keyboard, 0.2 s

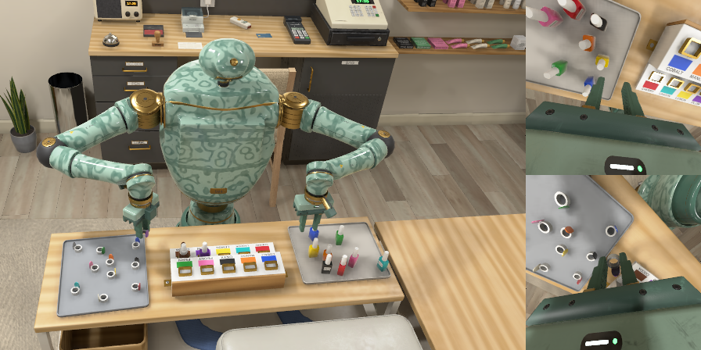R -257 1172 1146, 0 100 -1, 48 1 88, 22. L 251 1140 1181, -1 100 0, -97 -1 -24, 32. Base. Camera 1268, 6 62 78, 100 -9 0

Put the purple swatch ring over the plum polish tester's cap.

R> d12 r4 s1 q8 x22 L> d19 f16 w4
